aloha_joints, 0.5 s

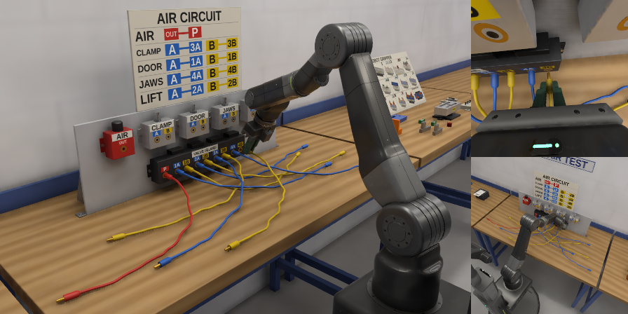R joints 4 39 72 7 39 -13, 713 -89 70, 50 5 -87, 10 -100 0, 12. Torso joints 353. Base. Camera -362 846 555, 73 -59 -34, -64 -77 -1
[0.063, 0.680, 1.265, 0.123, 0.680, -0.234, 0.11, 0.353, 0.000, 0.000, 0.000]

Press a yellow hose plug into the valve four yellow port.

[0.058, 0.705, 1.223, 0.117, 0.698, -0.224, 0.00, 0.353, 0.000, 0.000, 0.000]
